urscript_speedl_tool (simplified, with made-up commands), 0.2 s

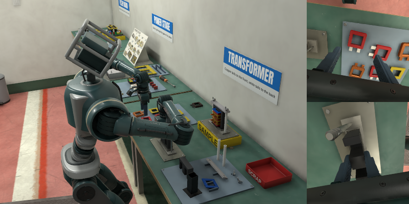R 37 898 1454, 1 100 -1, -94 0 -35, 28. L -84 842 1652, 1 100 0, -24 0 97, 73. Base. Camera 1776, -2 43 90, 100 4 0

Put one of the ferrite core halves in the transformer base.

right: speedl(in_tool([0.000, -0.006, 0.040, -0.03, -0.03, 0.04]), a=5)
right: rq_move(217)
left: speedl(in_tool([0.000, 0.000, 0.000, 0.00, 0.00, 0.00]), a=5)
left: rq_move(86)
set_base([0.000, 0.000, 0.00])
